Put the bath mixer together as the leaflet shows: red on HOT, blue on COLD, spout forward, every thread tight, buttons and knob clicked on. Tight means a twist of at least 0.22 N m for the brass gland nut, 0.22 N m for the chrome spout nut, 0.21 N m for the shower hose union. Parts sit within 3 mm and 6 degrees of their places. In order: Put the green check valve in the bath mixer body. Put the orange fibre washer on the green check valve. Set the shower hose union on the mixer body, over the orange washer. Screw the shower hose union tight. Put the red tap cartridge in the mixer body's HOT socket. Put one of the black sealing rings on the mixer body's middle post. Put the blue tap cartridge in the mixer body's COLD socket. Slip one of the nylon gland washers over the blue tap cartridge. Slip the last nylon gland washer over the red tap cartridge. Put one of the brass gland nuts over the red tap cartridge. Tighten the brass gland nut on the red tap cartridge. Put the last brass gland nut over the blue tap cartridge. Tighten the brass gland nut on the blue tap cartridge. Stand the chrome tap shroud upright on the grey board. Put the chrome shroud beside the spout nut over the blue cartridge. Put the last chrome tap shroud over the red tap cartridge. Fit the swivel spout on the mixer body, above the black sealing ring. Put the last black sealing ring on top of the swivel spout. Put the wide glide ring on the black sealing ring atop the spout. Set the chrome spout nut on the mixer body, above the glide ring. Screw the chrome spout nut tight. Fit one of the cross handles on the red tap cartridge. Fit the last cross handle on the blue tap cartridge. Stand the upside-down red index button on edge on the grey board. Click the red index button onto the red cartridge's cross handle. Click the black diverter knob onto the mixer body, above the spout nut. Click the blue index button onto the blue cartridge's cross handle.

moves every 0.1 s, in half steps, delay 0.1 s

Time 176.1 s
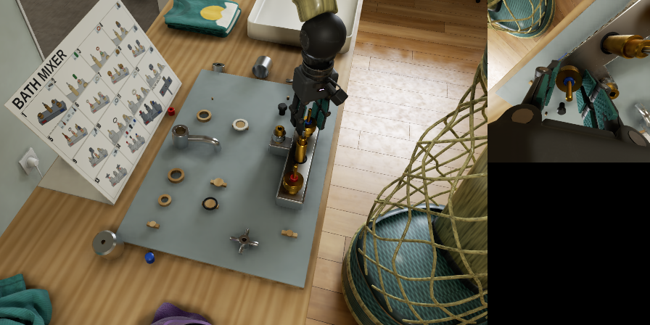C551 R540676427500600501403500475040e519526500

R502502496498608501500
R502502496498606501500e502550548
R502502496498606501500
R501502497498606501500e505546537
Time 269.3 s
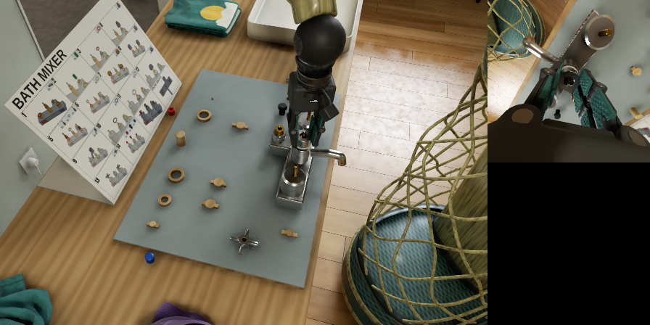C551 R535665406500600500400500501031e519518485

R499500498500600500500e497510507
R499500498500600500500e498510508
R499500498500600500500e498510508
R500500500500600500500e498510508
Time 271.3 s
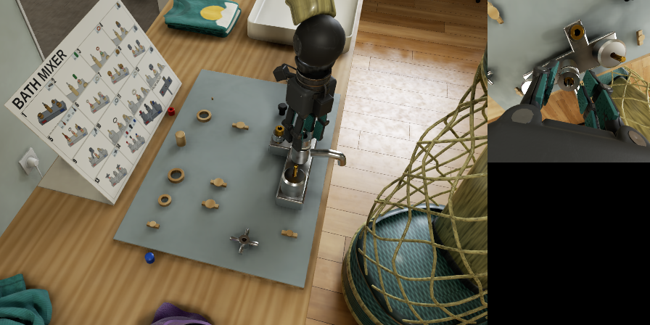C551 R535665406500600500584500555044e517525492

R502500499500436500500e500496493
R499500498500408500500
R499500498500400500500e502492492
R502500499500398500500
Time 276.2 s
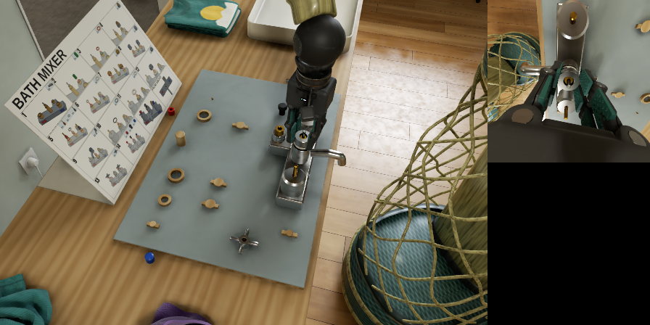C551 R535665406500600500417500555031e518519486

R502500499498600501500e498508508
R502500499500600500500e498510511
R500500500500600500500e498512511
R500500500500600500500
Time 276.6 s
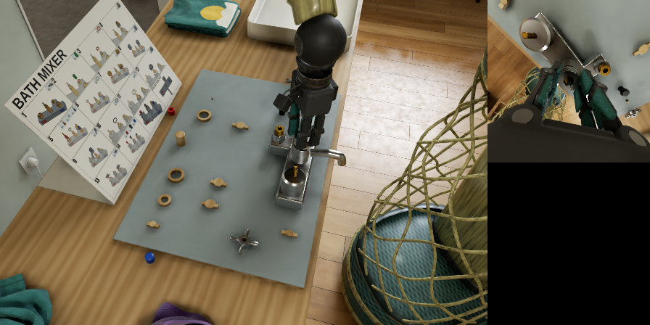C551 R535665406500600500478500597031e518521488

R502500499500600500500e498510511
R502500499500602500500
R502500499500600500500e498512511
R502500499500594500500
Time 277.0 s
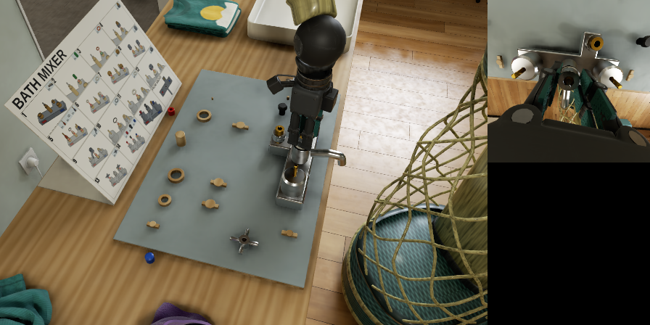C551 R535665406500600500551500586031e517523490

R502500499500558500500
hold
hold
R502500499500500500500
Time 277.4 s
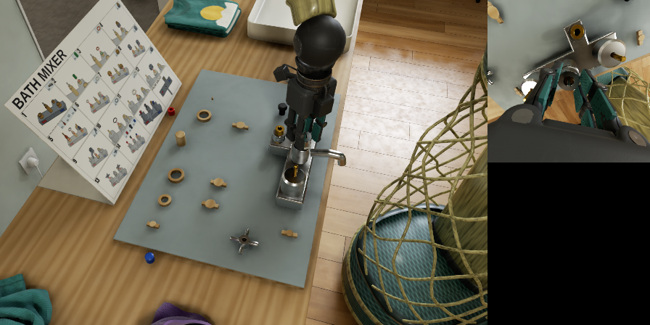C551 R535665406500600500584500555031e517524491

hold
R502500499500500500512
hold
R500498500e499506506
hold
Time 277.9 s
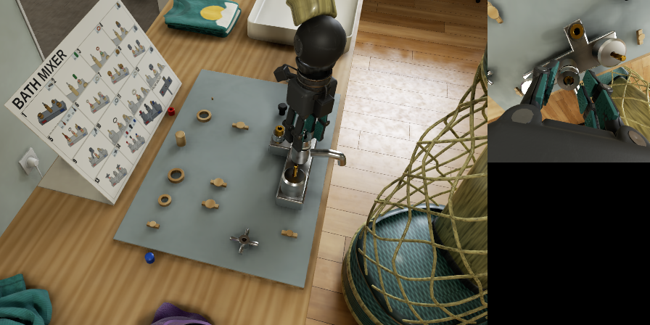C551 R535665406500600500584500555044e517524491

R500500500500492500500
R502500499500456500500
R501500497500418500500e502492492
R499500498500402500500
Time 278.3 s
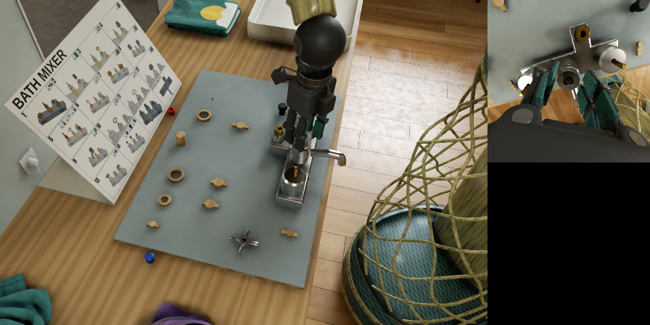C551 R535665406500600500569500572043e517524491

R500500500500400500500e502490492
R500498500500398500500
R502500499500398500500e502492492
R502500499500398500500
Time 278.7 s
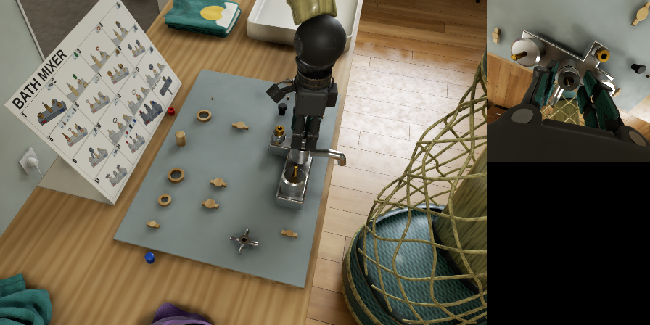C551 R535665406500600500499500600044e518522489

R500500500500398500500e502492492
R500498500500400500500e501492494
R500498500500398500500e503492493
R500500500500398500500e504492491
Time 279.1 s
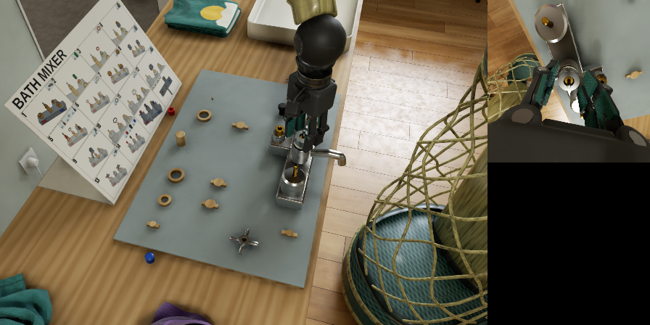C551 R535665406500600500430500571043e518520487

R500500500500398500500e502494489
R500498500500398500500e502494489
R500500500500398500500e502494492
R502500499500398500500e502494492
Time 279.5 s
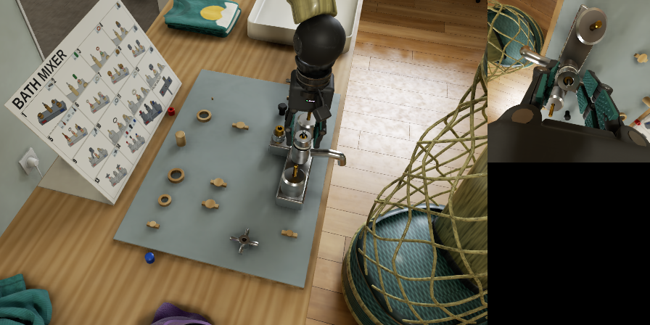C551 R535665406500600499400500501043e519518485

R502498499501400502500e502494492
R500498500501400502500
R499500498500398500500e502494492
R499500498500398500500e501496494
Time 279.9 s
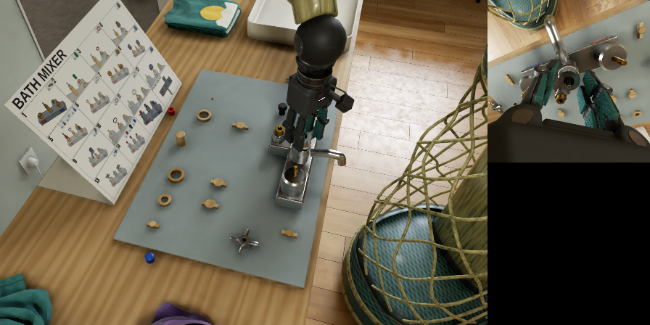C551 R535665406500600500427500431043e519516483

R500500500500398500500e501496494
R500498500500398500500e502494496
R502498499500398500500e501496494
R502500499502404499500
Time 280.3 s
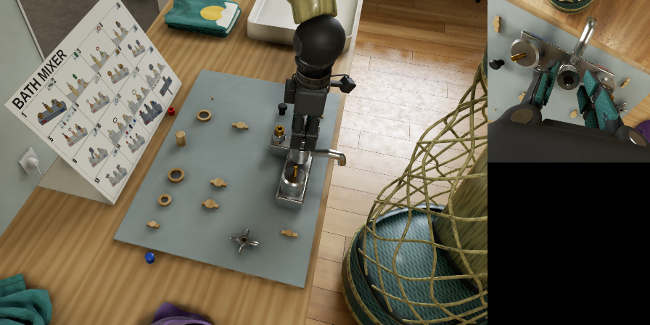C551 R535665406500600500497500400043e519515482

R500500500502430499500e501496497
R500500500500460500460
R501500502500482500460
R500500500500492500460
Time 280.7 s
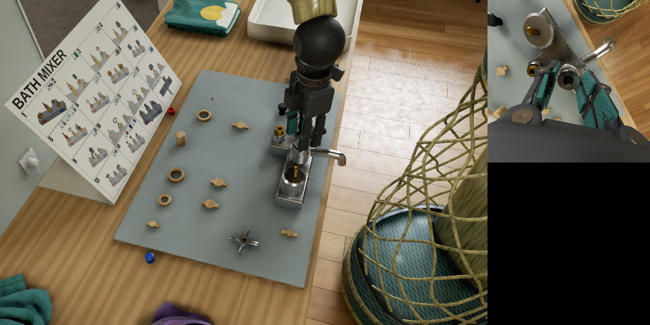C551 R535665406500600500541500409034e520515481

hold
hold
R503500501500542500500e499502506
R503500501500584500500
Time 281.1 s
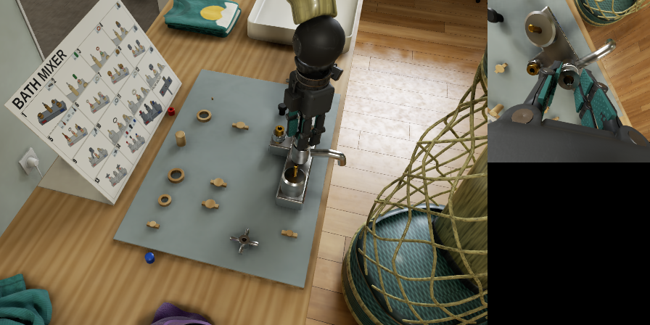C551 R535665406500600500539500408032e520514481

R503500501500600500500e499506506
R503500501500602500500
R503500501500602500500e497508507
R502500499500602500500
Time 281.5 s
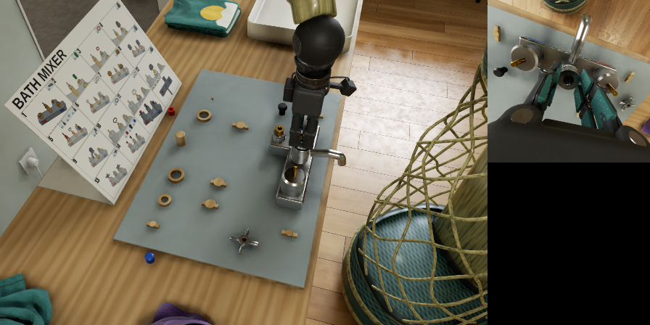C551 R535665406500600500467500406032e520515482

R503500498500602500500e497508507
R503500498500600500500
R503500498500600500500e498508508
R502500496500600500500e496510509
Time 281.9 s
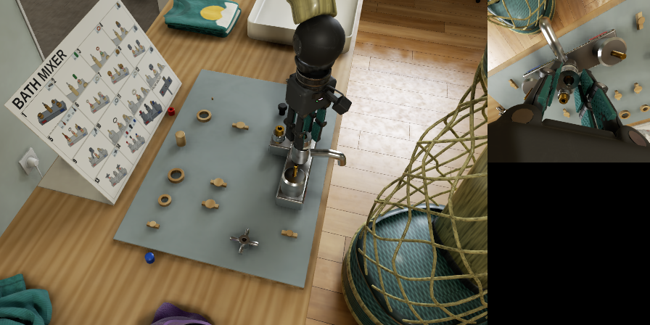C551 R535665406500600500411500454032e519516483

R502500496498602501500e496510509
R502500496498602501500
R501500497498602501500e498510508
R501500497498602501500
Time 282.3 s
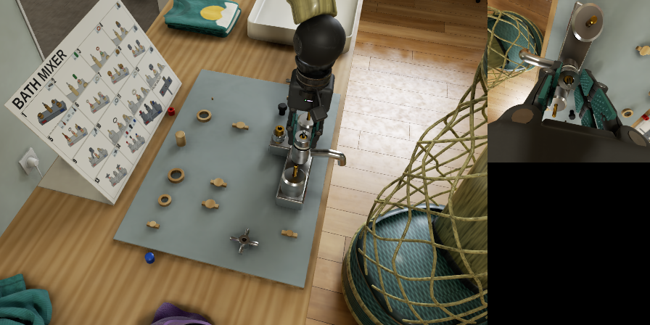C551 R535665406500600500404500529032e519518485

R500500496498600501500e498510511
R500500496500602500500e496512509
R500500496500602500500e496512509
R498500497501602502500
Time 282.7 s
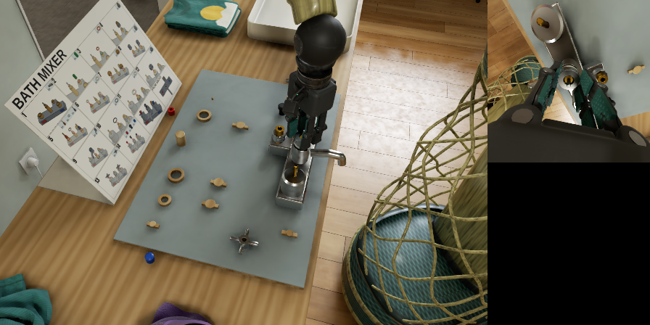C551 R535665406500600500451500587032e518520487

R498500497501600502500e497510507
R498500497501600502500
R499500498500602500500e498512511
R497500499500602500500
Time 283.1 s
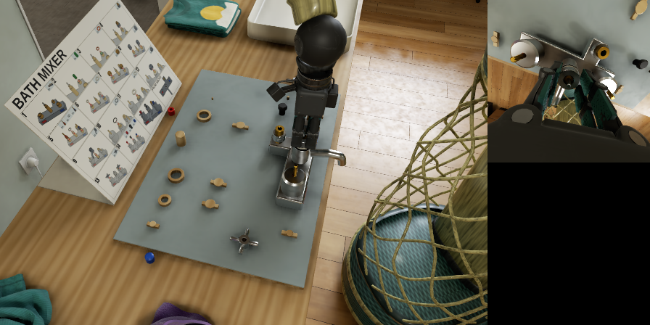C551 R535665406500600500524500597032e518522489

R497500499501602502500e498512511
R497500499501596502500
R497500499500560500500
R498500501500520500500
